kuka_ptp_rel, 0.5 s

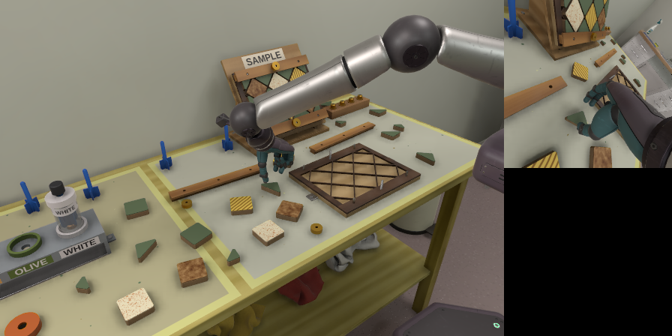R joints -56 76 -10 42 -22 82 127, 515 414 51, 0 0 -100, 37 -93 0, 43, tips 15 18 124, 24 76 125, 6 76 125, -10 40 67, -21 39 59. Torso joints 724. Base. Camera -203 880 610, 74 -41 -53, -51 -86 -4

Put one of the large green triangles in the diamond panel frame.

PTP_REL {A1 -0.02, A2 0.15, A3 -0.03, A4 -0.07, A5 0.04, A6 -0.05, A7 0.03}
GRIP(43.8)
